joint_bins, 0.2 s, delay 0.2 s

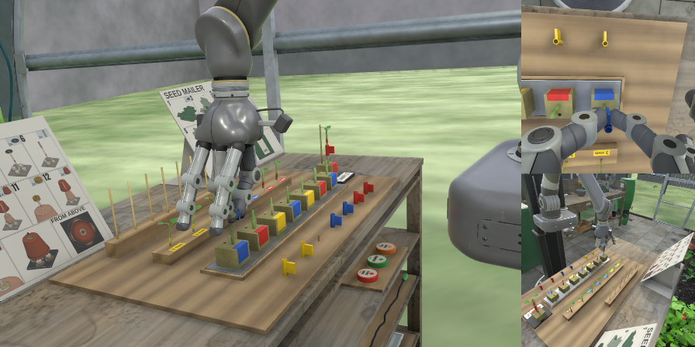R joints -2 22 10 117 -8 48 -103, 515 118 119, -2 11 -99, -16 98 11, 0, tips 0 -12 175, 30 97 176, 0 9 178, -30 97 176. Torso joints 813. Camera -17 679 381, 62 -74 -26, -78 -62 -8

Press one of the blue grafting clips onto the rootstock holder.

128 129 128 128 128 127 128 0 128 128 128 128 128 128 128 128 128 128 128 128 128
